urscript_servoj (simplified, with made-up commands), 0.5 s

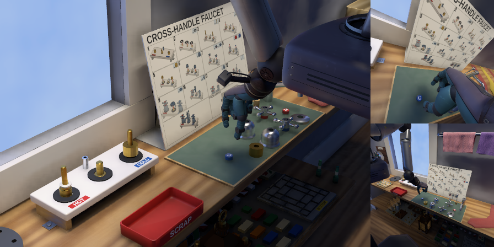R joints -14 78 -17 122 1 -53 39, 415 -40 92, 4 9 -100, 93 -38 0, 29, tips 15 16 124, 15 77 125, 6 44 74, -10 40 66, -21 39 60. Torso joints 869. Base. Camera -370 872 734, 64 -61 -47, -69 -73 1
servoj([-0.2521, 1.3657, -0.2990, 2.1228, 0.0260, -0.9183, 0.6740])
rq_move(177)
set_thumb([0.015, 0.016, 0.124])
set_index([0.015, 0.077, 0.125])
set_middle([0.006, 0.044, 0.074])
set_ring([-0.010, 0.040, 0.066])
set_little([-0.021, 0.039, 0.060])
set_torso([0.869])
set_base([0.000, 0.000, 0.0000])

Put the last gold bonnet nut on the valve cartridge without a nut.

servoj([-0.0887, 1.5333, -0.3883, 2.0663, -0.1744, -1.0986, 0.6950])
set_index([0.014, 0.077, 0.125])
set_ring([-0.010, 0.041, 0.066])
set_little([-0.021, 0.039, 0.059])
set_base([0.000, 0.000, 0.0001])
